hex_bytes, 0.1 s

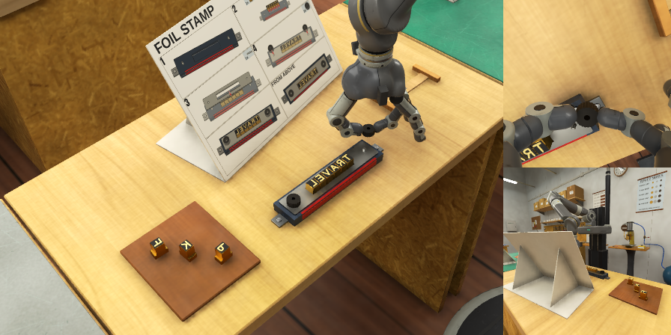R 174 838 885, 0 100 0, 99 0 15, 20, tips 0 -23 158, 30 95 176, 0 21 160, -30 95 176. Camera 882, -5 72 69, 100 7 0

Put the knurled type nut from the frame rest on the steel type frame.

79C7D87FE7FB817827F67800800800800800800800800800800800800
